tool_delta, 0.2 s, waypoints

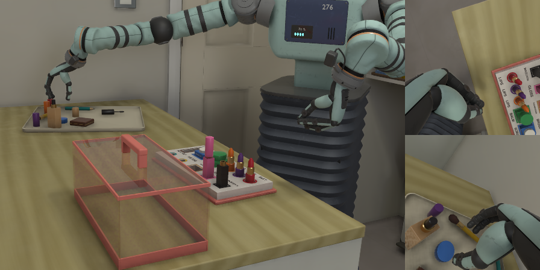R -433 306 1481, 0 100 0, -95 0 31, 45, tips 13 10 105, 20 68 105, 5 68 105. L 221 240 994, -75 47 46, -40 -88 24, 0, tips 10 -34 104, 18 -39 104, 3 -42 105. Base. Camera 1195, 1 27 96, 100 -4 0

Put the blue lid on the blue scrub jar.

R500499499500500500501t500500500i500500500m500501500 L500500500500500500500t501498499i501498500m500501499 B500500500
